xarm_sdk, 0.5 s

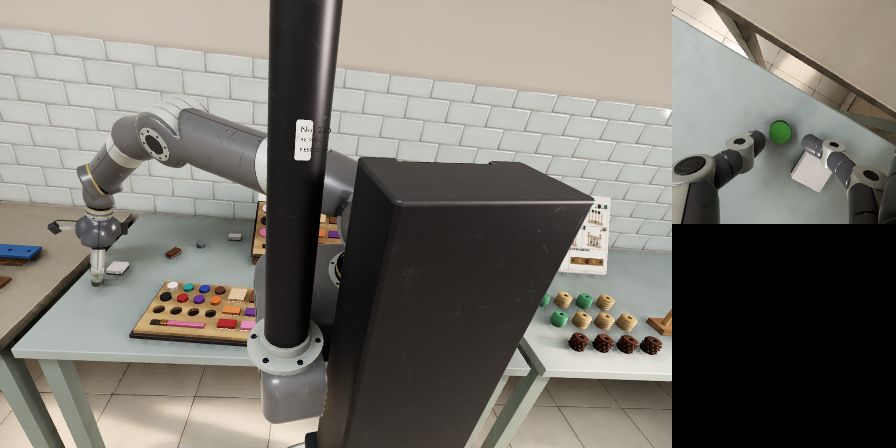R 548 595 47, 0 21 -98, 96 26 5, 38, tips 0 -32 176, 30 123 159, 0 30 178, -30 124 157. Base. Camera -347 206 689, 84 -27 -48, -24 -96 11
arm.set_servo_cartesian([547.9, 594.9, 47.5, 176.9, -11.9, 105.9])
arm.set_gripper_position(215)
arm.move_thumb(0.0, -31.9, 175.9)
arm.move_index(30.3, 122.9, 158.7)
arm.move_middle(0.0, 29.9, 178.3)
arm.move_ring(-30.3, 124.5, 157.1)
base.move(0.0, 0.0, 0.0)

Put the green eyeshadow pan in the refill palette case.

arm.set_servo_cartesian([543.5, 599.2, 28.4, 176.8, -12.0, 105.9])
arm.set_gripper_position(181)
arm.move_thumb(0.0, -27.9, 175.9)
arm.move_index(30.3, 125.3, 156.3)
arm.move_middle(0.0, 24.9, 178.3)
arm.move_ring(-30.3, 124.6, 157.1)
